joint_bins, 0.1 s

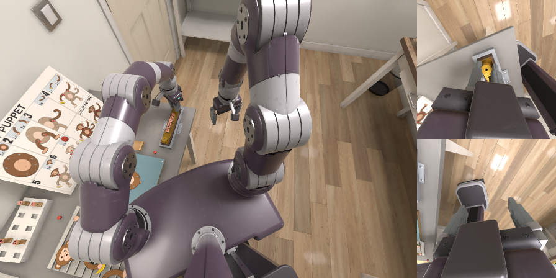R joints 12 11 26 124 0 20 -12, 332 -248 124, 0 0 -100, 0 -100 0, 94. L joints -30 56 18 57 0 50 -38, 512 -77 56, 0 0 -100, -93 -38 1, 24. Torso joints 765. Base. Camera -1 -26 758, 38 -17 -91, -40 -92 0

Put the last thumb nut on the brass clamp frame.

128 128 128 128 128 128 128 255 128 128 128 128 127 127 88 0 128 128 128 128
